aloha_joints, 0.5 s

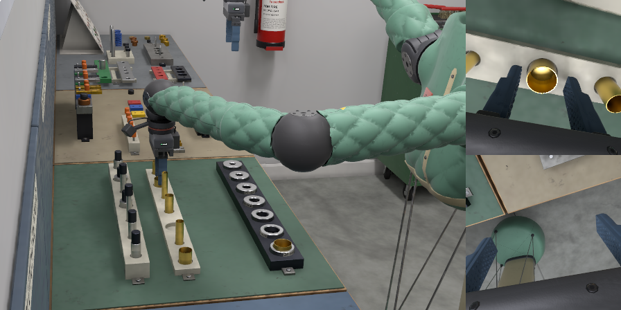R joints -19 124 27 118 -60 79 -141, 623 -400 305, 0 0 -100, 0 -100 0, 110. L joints 89 21 -94 86 -91 85 -110, 845 -33 39, 0 0 -100, 9 -100 0, 48. Torso joints 607. Base. Camera 922 1613 737, -15 -92 -36, -99 14 5
[1.556, 0.371, -1.645, 1.497, -1.582, 1.484, -1.926, 0.43, -0.332, 2.167, 0.474, 2.058, -1.042, 1.375, -2.466, 1.00, 0.607, 0.000, 0.000, 0.000]

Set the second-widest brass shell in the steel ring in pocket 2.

[1.551, 0.372, -1.648, 1.498, -1.590, 1.476, -1.926, 0.43, -0.332, 2.166, 0.473, 2.058, -1.042, 1.375, -2.467, 1.00, 0.607, 0.000, 0.000, 0.000]
